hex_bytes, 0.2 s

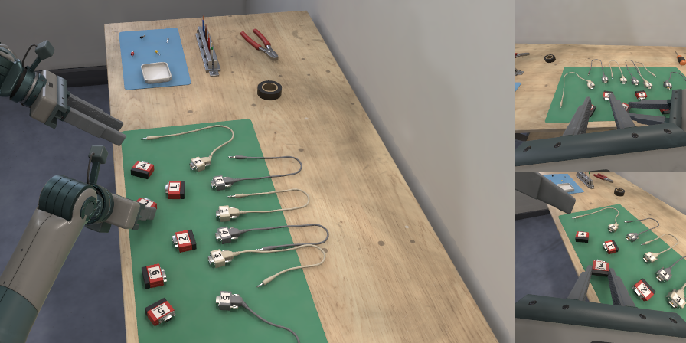R -197 877 878, 27 70 65, 92 0 -39, 39. L -247 766 981, 79 61 11, 25 -15 -95, 43. Camera 908, 3 66 75, 100 -4 0

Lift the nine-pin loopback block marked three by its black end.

83087276084C82B903C65800800800800800800A92
